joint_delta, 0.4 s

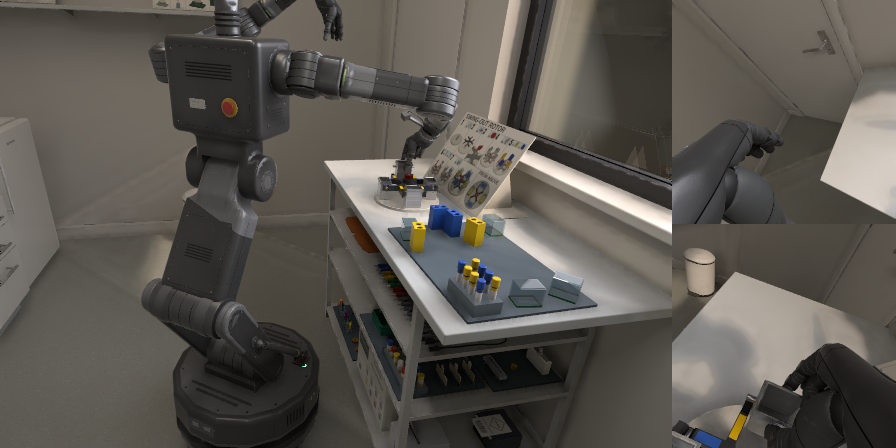R joints 69 75 -88 86 -59 42 150, 455 -382 937, -13 27 -95, 89 46 1, 18, tips 14 24 124, 15 68 125, 6 45 63, -11 43 56, -22 42 51. L joints 106 -4 -57 68 55 -111 59, 500 -70 1338, 0 0 -100, -100 0 0, 96, tips 15 12 123, 21 -106 124, 4 -106 125, -13 -107 122, -28 -104 102. Torso joints 377. Base. Camera -1015 -754 1367, 84 36 -41, 41 -91 4

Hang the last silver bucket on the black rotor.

R457478499469528467452485t502514497i502485496m500499500r500500500l501500501 L500500500501500500500500 B500500500
